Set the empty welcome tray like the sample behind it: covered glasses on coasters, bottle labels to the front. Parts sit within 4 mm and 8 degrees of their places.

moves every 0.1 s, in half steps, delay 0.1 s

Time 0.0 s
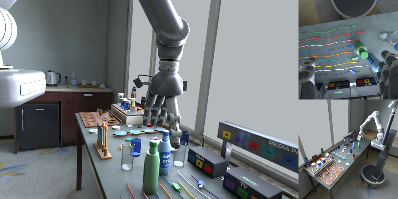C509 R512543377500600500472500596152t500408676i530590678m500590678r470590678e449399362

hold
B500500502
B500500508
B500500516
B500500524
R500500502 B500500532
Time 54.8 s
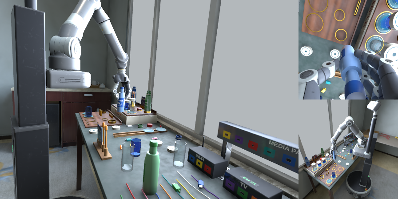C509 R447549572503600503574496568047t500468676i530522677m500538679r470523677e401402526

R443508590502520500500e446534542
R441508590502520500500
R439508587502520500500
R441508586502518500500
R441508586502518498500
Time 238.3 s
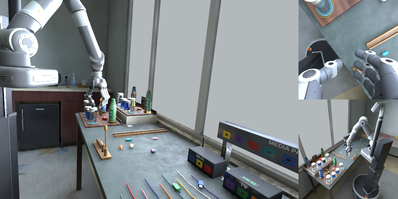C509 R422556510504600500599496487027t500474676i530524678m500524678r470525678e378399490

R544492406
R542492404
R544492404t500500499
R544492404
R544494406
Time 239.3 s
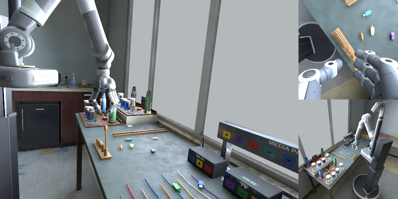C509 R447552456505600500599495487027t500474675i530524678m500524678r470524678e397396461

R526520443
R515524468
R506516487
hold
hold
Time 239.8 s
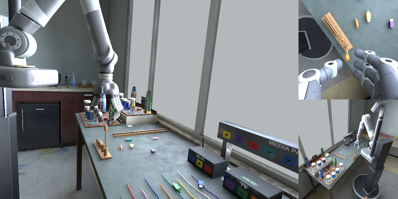C509 R453557442505600499599494488027t500474675i530524678m500524678r470524678e406399454

R498518500
R498538500t500502500i500498500m500498500r500498500
R498542498r500499500
R498534500r500498500
R498518500t500502500m500499500
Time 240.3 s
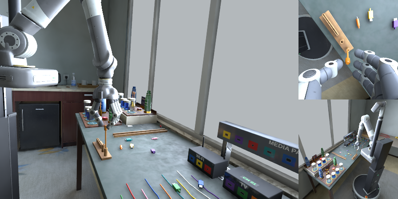C509 R453563442505600499599494488025t500475675i530523678m500523678r470523678e411403453

Rt500499500r500501500
R500500500t500500501r500499500
Rt500503500i500496500m500496500r500496500
Rt500504500i500495500m500495500r500495500
Rt500505500i500495500m500495500r500495500
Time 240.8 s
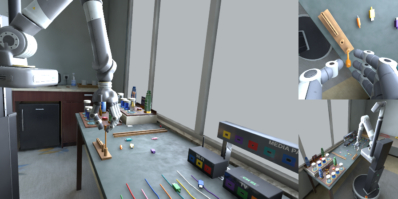C509 R452566442506600499599494487021t500476676i530520678m500520678r470521678e413405452

Rt500505500i500495500m500495500r500495500
Rt500504500i500495500m500495500r500495500
Rt500505500i500495500m500495500r500495500
Rt500499500i500495500m500499500r500495500
Rt500499500i500495500m500500499r500495500
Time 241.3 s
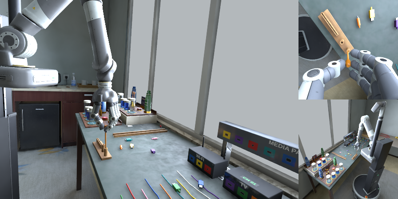C509 R452565442506600499599494487011t500481676i530513678m500515679r470513678e413405452

Ri500495500r500495500
Rt500501500i500499500m500498500r500500499
Rt500505498i500500499m500497499r500500499
Rt500507498i500499499m500495499r500499499
Rt500508497i500498498m500494498r500498499
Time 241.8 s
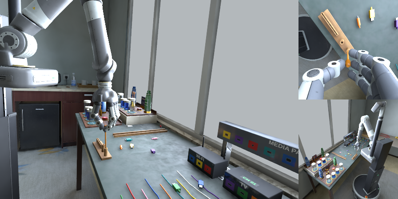C509 R452566442506600499599494487011t500481676i530509678m500515678r470510677e413405452

Ri500498499
Rm500493498r500498500
hold
Rr500499500
R498498500
R498480502
R495460503
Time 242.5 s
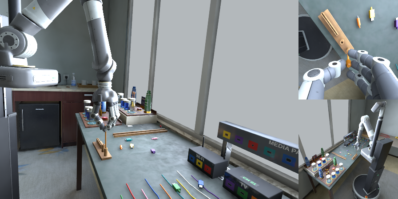C509 R452565442506600499599494487009t500483675i530507676m500516679r470507677e413404452

R490450509
R486448514e446468521
R478444521500500500500e436464522
R470440532
R460438544500500500500
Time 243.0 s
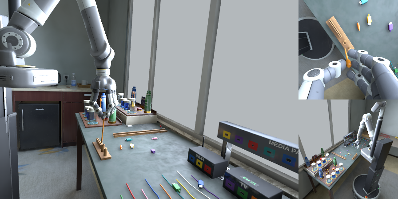C509 R448550446507600499599493487009t500483675i530507676m500516679r470507677e399396456

R450438555m500491497
R445442564500500500500
R442448569
R441454575
R442460580
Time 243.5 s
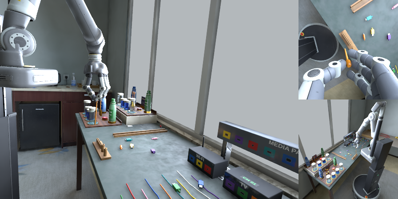C509 R434534463508600500599492487009t500483675i530507676m500516679r470507677e373386454

R444466582500500500500
R446468584
R447472587
R449474591
R450478593
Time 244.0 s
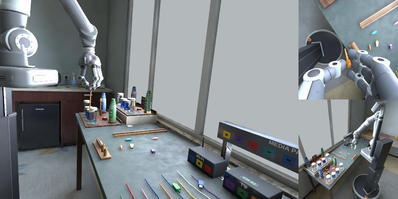C509 R418525487508600499599492487009t500483675i530507676m500516679r470507677e360383446

R454480594500500500500
R458482596
R459484599502500500500
R463488599t500504499m500491496
R465490600
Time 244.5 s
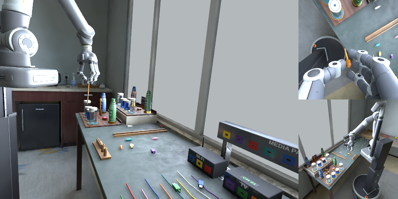C509 R406519514509600498599491487009t500483675i530507676m500516679r470507677e360384452

R469492602
R473492603502500500500
R477494604e499518567
R481496604
R483498605
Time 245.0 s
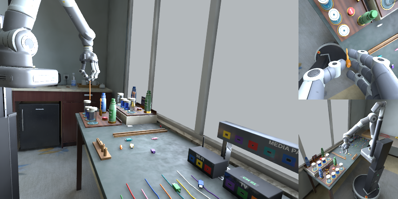C509 R398517543509600499599491487009t500483676i530507676m500515678r470507677e361387470

R487500603
R493502604502500498500
R495504605
R497508605
R501510606
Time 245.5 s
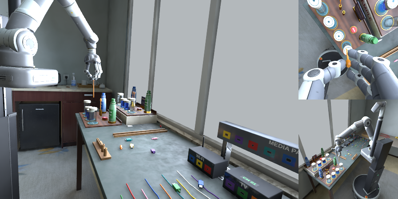C509 R396518573510600499599490487009t500483676i530507676m500515678r470507677e363397491

R505514604
R507520603502500498500
R510528601
R510536599
R512552587
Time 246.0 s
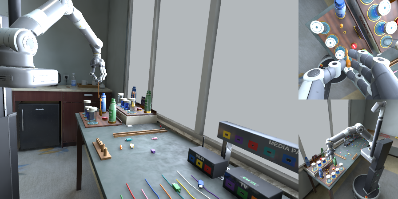C509 R397524602510599498599490487009t500483676i530507676m500515678r470507677e365415513

R512570573502500498500
R510584548
R508592526
R505580509
R504560501
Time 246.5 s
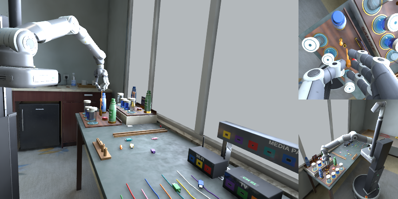C509 R399545616511599498599489487009t500483676i530507676m500515678r470507677e369438528

R502530498
R502510498
hold
hold
R500500498501500504500
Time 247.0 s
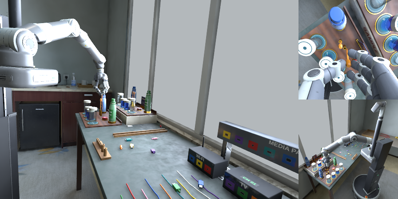C509 R400551616511599499599489487009t500483676i530507676m500515678r470507677e369442530

R500502498502498511500
R502504498503500509500
R502506498
R498508498
R498514500
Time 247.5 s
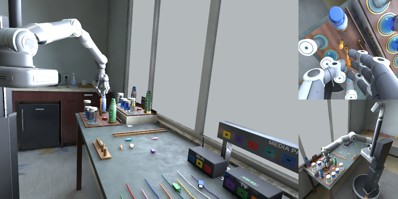C509 R400552616506600501599494487009t500483676i530507676m500515678r470507677e372442529

R500530500
R500544500
R500550498
R500544498
R500528500
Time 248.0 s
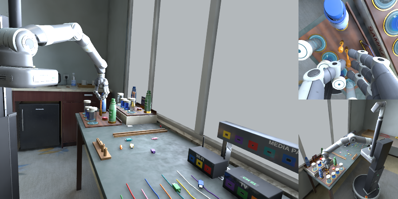C509 R400563616506600500599494487009t500483676i530507676m500515678r470507677e373447531

R500512500
hold
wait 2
Rt500504499m500493497
Rt500501500m500498499
Rt500499500i500501500m500501500r500501500
